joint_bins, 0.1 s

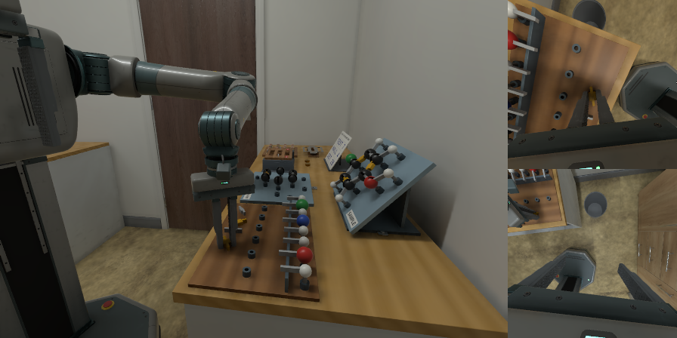R joints 122 41 -104 127 -67 83 -99, 453 -173 288, 0 0 -100, 0 -100 0, 128. L joints 83 33 -102 106 80 -77 28, 565 137 13, 0 0 -100, -73 -68 0, 18. Torso joints 657. Base. Camera 834 -285 337, -40 87 -29, 91 42 -2

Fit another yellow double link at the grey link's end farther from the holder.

128 128 128 128 128 128 128 255 131 130 130 130 131 125 128 29 128 128 128 128
